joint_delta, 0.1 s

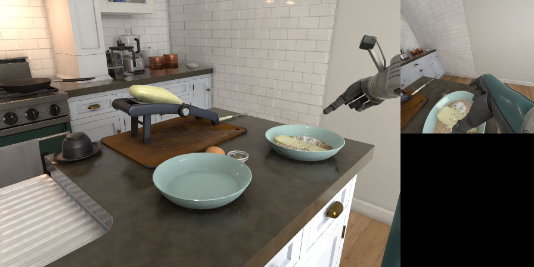R joints 82 123 -89 130 -148 50 -48, 377 -542 158, 76 3 -65, 11 -99 7, 69, tips 15 -10 124, 15 104 124, 6 44 74, -10 40 66, -22 39 60. Torso joints 697. Camera 92 257 362, 67 -66 -35, -70 -71 -2

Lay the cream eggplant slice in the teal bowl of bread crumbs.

R502515505506508492496500t500501500i500500500m500500499r500500500l501500500
